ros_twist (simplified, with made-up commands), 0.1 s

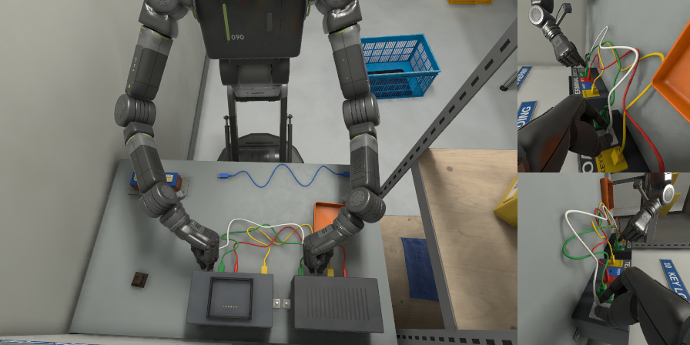R 645 -131 64, 72 2 -69, 2 100 5, 0, tips 15 36 125, 16 57 127, 6 44 66, -10 42 59, -22 40 53. L 659 162 64, 71 -3 -71, 5 100 0, 0, tips 15 -36 124, 16 -57 126, 6 -44 67, -10 -42 59, -22 -40 54. Base. Camera 802 29 901, -46 -2 -89, 0 100 -3

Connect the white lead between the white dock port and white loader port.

right_twist: {linear: {x: -0.004, y: 0.003, z: -0.003}, angular: {x: 0.00, y: 0.00, z: 0.00}}
right_gripper: {position: 0.001}
right_thumb: {thumb_x: -0.001, thumb_y: -0.010, thumb_z: 0.001}
right_index: {index_x: -0.001, index_y: 0.010, index_z: 0.002}
right_middle: {middle_x: 0.000, middle_y: 0.000, middle_z: 0.000}
right_ring: {ring_x: 0.000, ring_y: 0.000, ring_z: 0.000}
right_little: {little_x: 0.000, little_y: 0.000, little_z: 0.000}
left_twist: {linear: {x: 0.000, y: 0.000, z: 0.000}, angular: {x: 0.00, y: 0.00, z: 0.00}}
left_gripper: {position: 0.001}
left_thumb: {thumb_x: 0.003, thumb_y: 0.017, thumb_z: 0.002}
left_index: {index_x: 0.000, index_y: -0.013, index_z: 0.001}
left_middle: {middle_x: 0.000, middle_y: 0.000, middle_z: 0.000}
left_ring: {ring_x: 0.000, ring_y: 0.000, ring_z: 0.000}
left_little: {little_x: 0.000, little_y: 0.000, little_z: 0.000}
cmd_vel: {linear: {x: 0.000, y: 0.000}, angular: {z: 0.00}}
